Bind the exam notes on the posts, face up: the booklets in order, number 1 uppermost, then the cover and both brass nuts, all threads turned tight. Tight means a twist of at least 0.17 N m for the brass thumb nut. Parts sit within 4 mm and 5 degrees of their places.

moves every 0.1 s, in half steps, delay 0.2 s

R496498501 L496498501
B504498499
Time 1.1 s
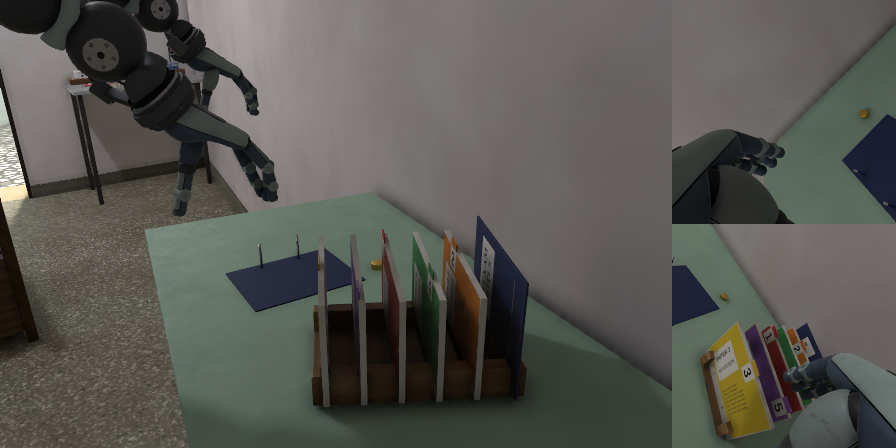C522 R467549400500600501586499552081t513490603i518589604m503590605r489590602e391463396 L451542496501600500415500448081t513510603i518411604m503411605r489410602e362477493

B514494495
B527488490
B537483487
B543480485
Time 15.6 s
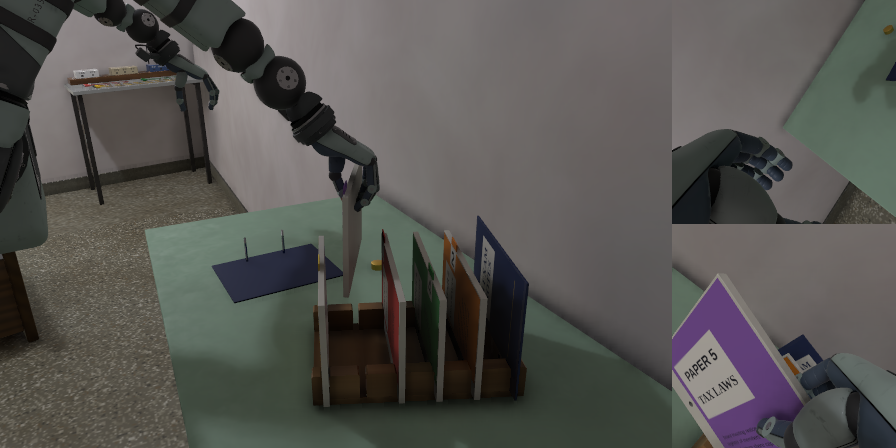C522 R505566448500600500600500502003t514530604i517547606m503545605r490543602e430474421 L419551572499600500402499479050t513492605i518430605m503429605r490429602e354470521

R475496582510506516500e523522515
R466518552516510524500t499515494
R460532530519512529500
R457536516519512529500
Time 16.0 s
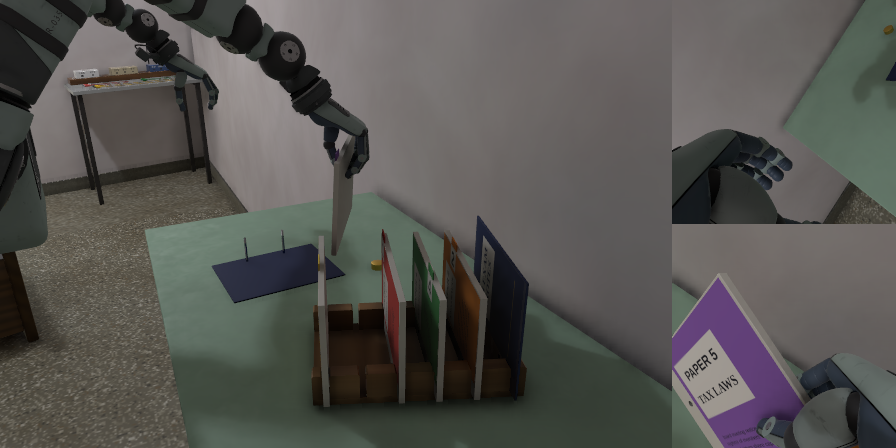C522 R502561469494600504600506500003t514530604i517547606m503545605r490543602e432477425 L419551572500600500402499479050t513492605i518430605m503429605r490429602e354470521

R459536513519512529500
R459534511518514530500e534512483
R462530509518516530500e532514483
R462526509517516528500e535516479
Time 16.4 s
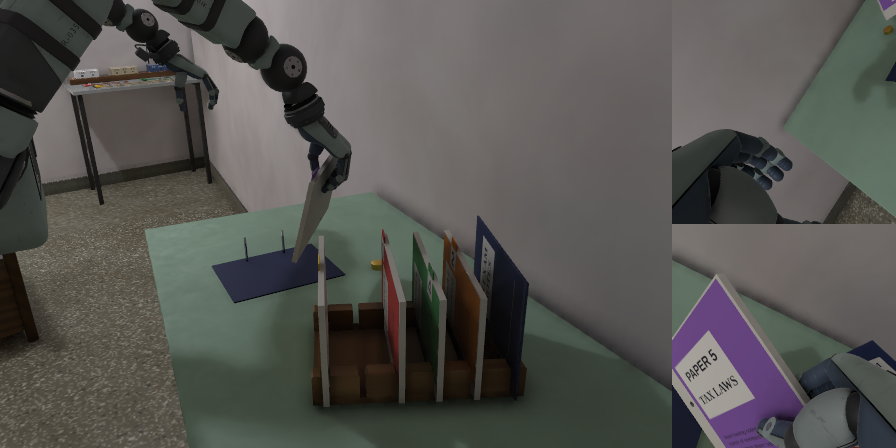C522 R491570476471593521595531492003t513530604i517547606m503545605r490543602e441480421 L419551572500600500402500479050t513492605i518430605m503429605r490429602e354470521

R464524508517516528500e537518475
R469518505517518528500
R470518503517518528500
R472518502515520525500
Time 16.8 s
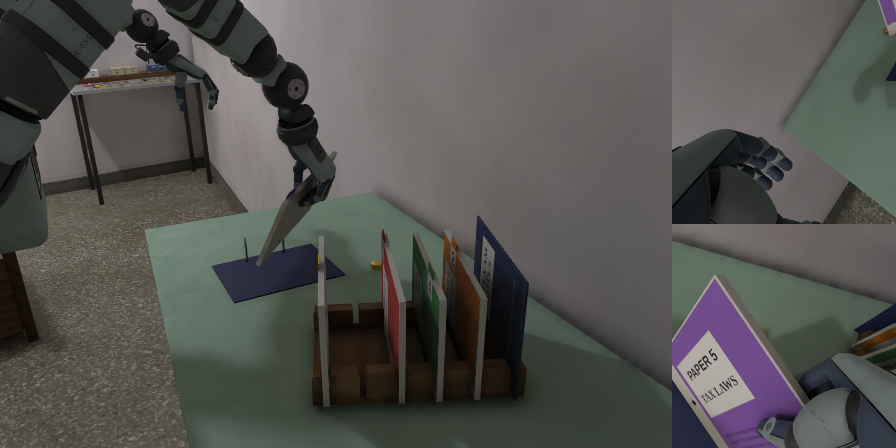C522 R483576479455581538584553486003t513530604i517547606m503545605r490543602e448483415 L419551572500600500402500479050t513492605i518430605m503429605r490429602e354470521

R477518499515522527500
R480516496513522527500
R485516493513522525500
R490516493513524525500t498515495m501498500r500497499
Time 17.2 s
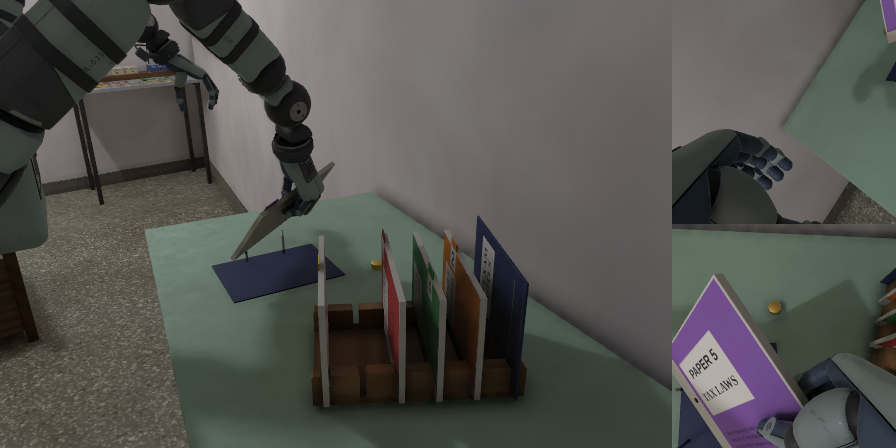C522 R477580481447566554568571481003t513530604i517547606m503545605r490543602e456488408 L419551572500600500402500479050t513492605i518430605m503429605r490429602e354470521

R495518488512524524500
R500520485512524524500
R501520482510526524500
R504520480510528524500
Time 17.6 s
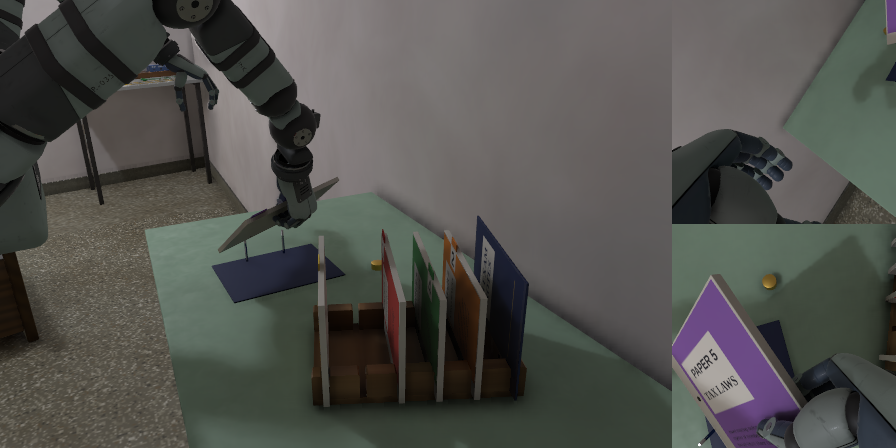C522 R475583480447552567552582478003t513530605i517547606m504546605r489543602e461493402 L419551572500600500402500479050t513492605i518430605m503429605r490429602e354470521

R506520481510528524500
R506520479510526522500
R505514483507520517500
R503506490
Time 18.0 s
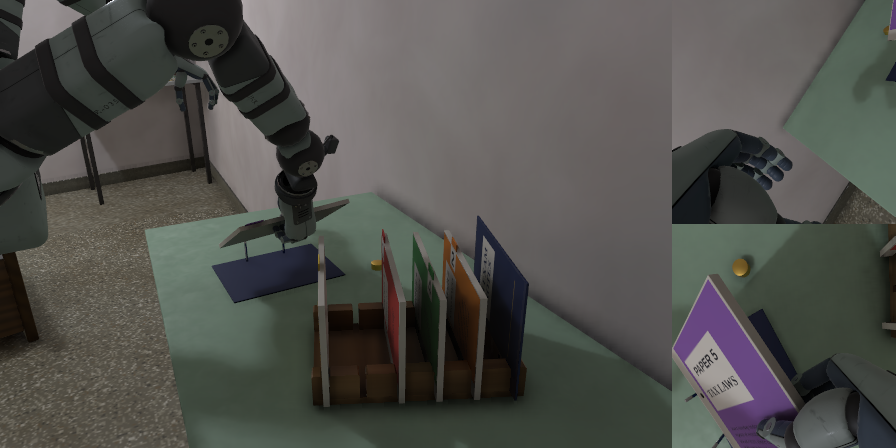C522 R477588477454537581531592475003t513530605i517546606m504546605r489543602e466500394 L419551572500600500402499479050t513492605i518430605m503429605r490429602e354470521

R499500498
R496498499500500500500
hold
R494502507506500502500
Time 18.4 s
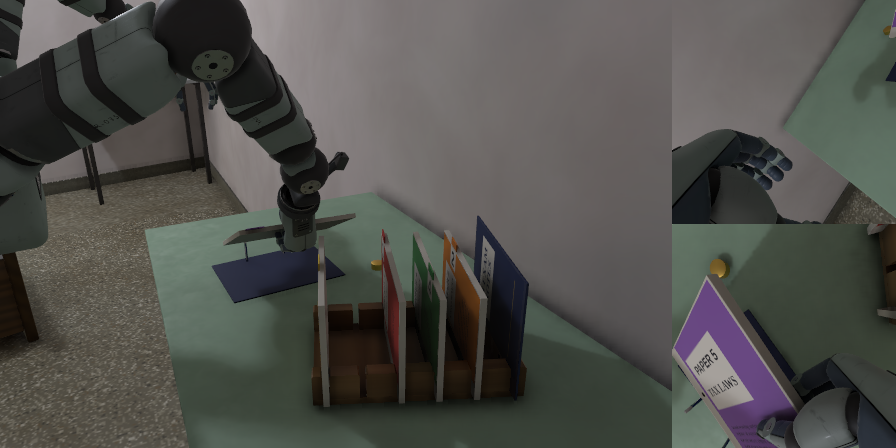C522 R478590475459531586522595476003t513530605i517546606m504546605r489543602e468504390 L419551572500600500402499479050t513492605i518430605m503429605r490429602e354470521

R483512522516500503500
R476518532522498504500
R473520536523498507500
R475518534522500504500t499516493m500499499
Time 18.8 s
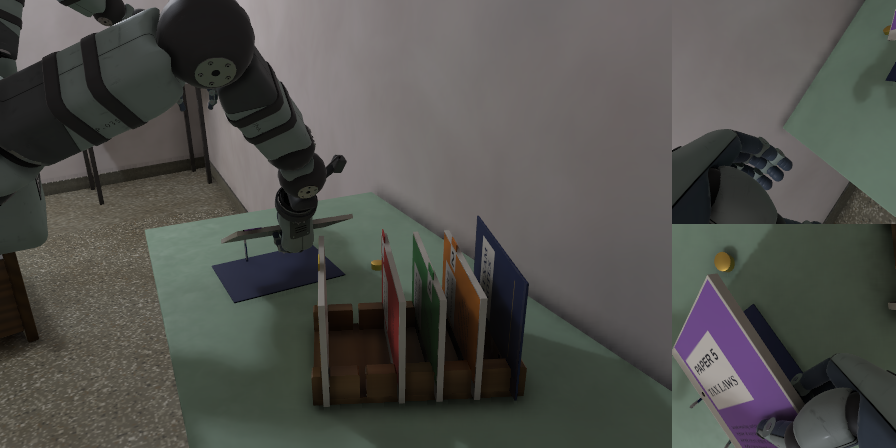C522 R476591478459526587521596481003t513530605i517546606m504545605r489543602e469507390 L419551572500600500402500479050t513492605i518430605m503429605r490429602e354470521

R479520529518500503500
R482518524513498504500
R487518517
R493512510504500501500
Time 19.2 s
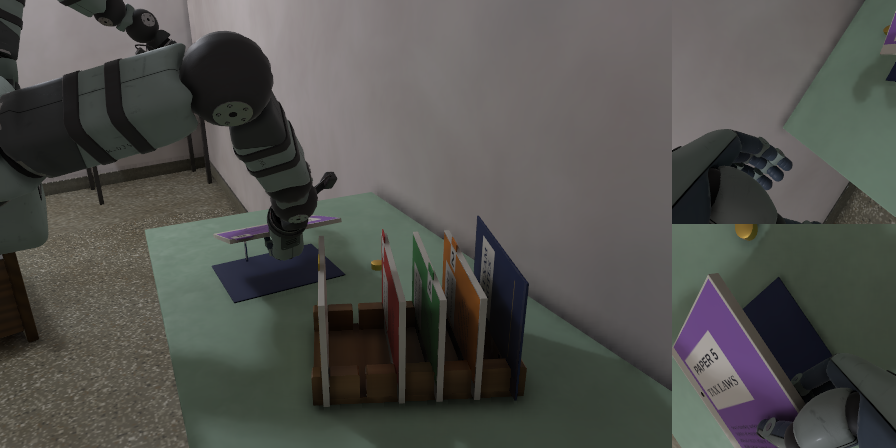C522 R471596486457510590517599497003t513530604i517546606m504546605r489543602e473518393 L419551572500600500402499479050t513492605i518430605m503429605r490429602e354470521

hold
hold
R499498498
hold
